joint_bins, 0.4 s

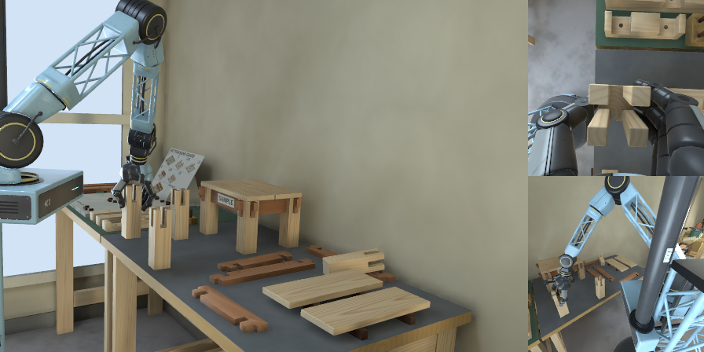R joints -38 43 36 117 -26 16 57, 237 616 161, -18 31 -94, 86 51 1, 51, tips 0 -38 175, 30 36 178, 0 36 178, -30 36 178. Torso joints 638. Base. Camera 638 -1277 565, 5 99 -15, 100 -4 5

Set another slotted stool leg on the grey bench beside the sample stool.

127 129 127 128 127 127 129 61 128 128 128 128 128 128 128 128 128 128 128 128 128 128 128 128
